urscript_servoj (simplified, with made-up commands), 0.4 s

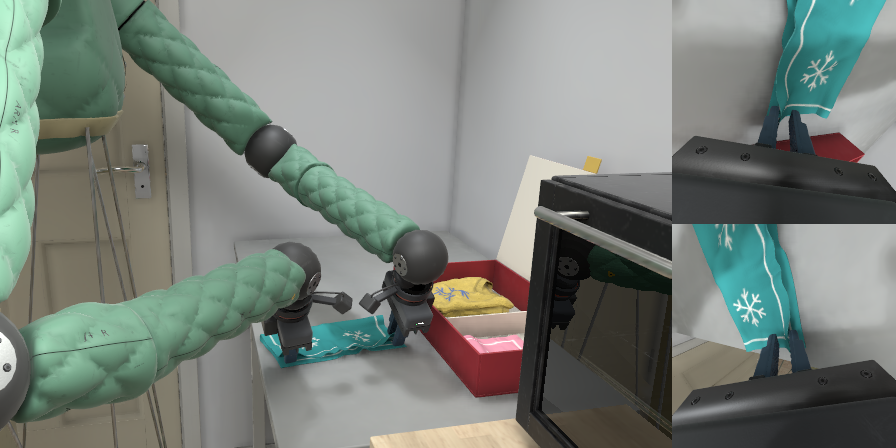R joints -9 43 -36 121 44 -62 41, 417 -149 22, 9 48 -87, 3 -88 -48, 16. L joints 46 3 -87 76 37 -108 -104, 622 -142 22, 5 48 -88, -2 88 48, 16. Torso joints 938. Base. Camera 199 -1071 506, 30 92 -26, 95 -31 1
right: servoj([-0.1496, 0.7464, -0.6357, 2.1102, 0.7721, -1.0748, 0.7195])
right: rq_move(218)
left: servoj([0.8067, 0.0449, -1.5208, 1.3299, 0.6483, -1.8802, -1.8131])
left: rq_move(218)
set_torso([0.938])
set_base([0.000, 0.000, 0.0000])

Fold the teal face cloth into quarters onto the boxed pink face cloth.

right: servoj([-0.1502, 0.7492, -0.6342, 2.1136, 0.7739, -1.0758, 0.7206])
left: servoj([0.8081, 0.0428, -1.5200, 1.3294, 0.6492, -1.8828, -1.8130])
